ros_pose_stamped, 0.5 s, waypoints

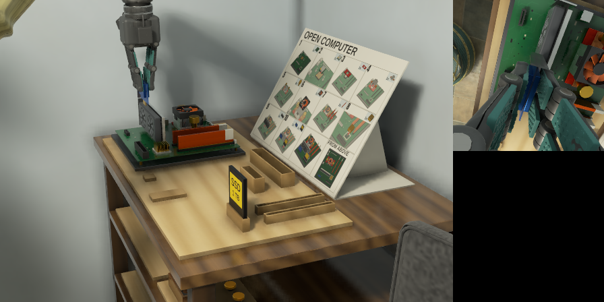R 757 22 178, 0 -1 -100, 89 -46 1, 12. Camera -215 -1077 544, 71 62 -35, 66 -76 -1
pose: {position: {x: 0.7566, y: 0.0224, z: 0.1777}, orientation: {x: 0.854, y: 0.520, z: 0.000, w: 0.006}}
gripper: {position: 0.0121}

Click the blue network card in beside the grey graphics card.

pose: {position: {x: 0.7584, y: 0.0953, z: 0.1146}, orientation: {x: 0.854, y: 0.520, z: 0.002, w: 0.004}}
gripper: {position: 0.0000}
